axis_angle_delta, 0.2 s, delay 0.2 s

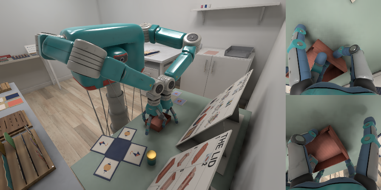R 393 4 27, 0 -2 -100, -93 -37 0, 90, tips 0 -53 123, 83 0 118, 0 50 124, -99 0 106. L 384 98 8, 1 0 -100, -15 99 0, 2, tips 0 8 109, 78 0 121, 0 -8 109, -77 0 121. Base. Camera 760 -350 508, -67 53 -52, 65 76 -5

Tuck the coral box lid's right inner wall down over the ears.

right position: 0.1 -0.5 -0.4; rotation: -0.95 -0.21 0.23 2.3; gripper: 8.9; thumb: 0.0 0.3 0.0; index: 0.4 0.0 -0.2; middle: 0.0 -0.1 0.0; ring: 0.4 0.0 0.3
left position: 0.0 0.1 -0.4; rotation: 0.91 0.35 -0.25 0.1; gripper: 0.0; thumb: 0.0 -0.7 -0.4; index: -0.3 0.0 0.1; middle: 0.0 1.5 -1.4; ring: 0.2 0.0 0.1
base: 0.0 0.0 0.0
